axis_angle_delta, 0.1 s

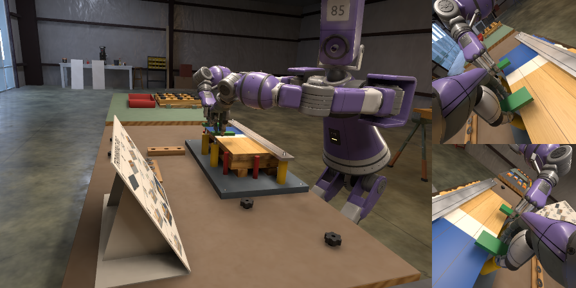R 442 -348 172, 1 3 -100, 22 98 3, 27, tips 15 27 124, 24 69 125, 7 69 125, -10 43 55. L 480 -202 170, -1 -3 -100, 22 97 -3, 27, tips 15 -26 124, 24 -68 125, 6 -68 125, -10 -43 56. Base. Camera 1090 749 450, -51 -81 -28, -86 51 6

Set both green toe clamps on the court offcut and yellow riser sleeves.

right position: 0.0 0.0 -0.1; rotation: 0.00 -1.00 0.00 1.3; gripper: 1.2; thumb: 0.1 1.7 -0.5; index: -0.1 -1.0 -0.3; middle: 0.0 -0.9 -0.3; ring: 0.0 0.0 0.0
left position: 0.0 0.0 -0.1; rotation: -0.25 -0.97 0.02 1.2; gripper: 1.2; thumb: 0.2 -1.9 -0.5; index: -0.1 0.9 -0.2; middle: 0.0 0.8 -0.2; ring: 0.0 0.0 0.0
base: 0.0 0.0 0.0
